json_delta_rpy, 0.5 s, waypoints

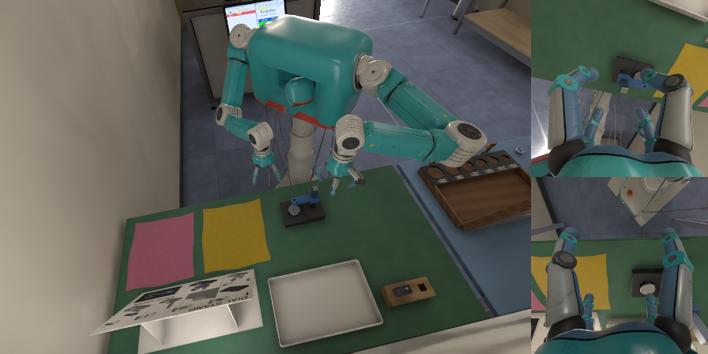R 352 23 150, 0 0 -100, 0 100 0, 126, tips 0 -73 123, 72 0 123, 0 72 123, -72 0 123. L 352 316 305, 0 -1 -100, 96 28 0, 76, tips 0 45 123, 45 0 123, 0 -45 123, -45 0 123. Base. Camera 828 435 980, -44 -38 -81, -58 81 -7

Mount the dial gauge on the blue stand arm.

{"right": {"position": {"x": -0.1, "y": 0.6, "z": -0.6}}, "left": {"position": {"x": 0.1, "y": 0.9, "z": -1.3}, "rotation": {"roll": 0.0, "pitch": 0.1, "yaw": 0.0}, "thumb": {"thumb_x": 0.0, "thumb_y": 0.5, "thumb_z": -0.1}, "index": {"index_x": 0.6, "index_y": 0.0, "index_z": -0.3}, "middle": {"middle_x": 0.0, "middle_y": 0.3, "middle_z": 0.0}, "ring": {"ring_x": -0.7, "ring_y": 0.0, "ring_z": -0.1}}, "base": {"forward": 99.1, "left": 1.4, "turn_left": 16.1}}
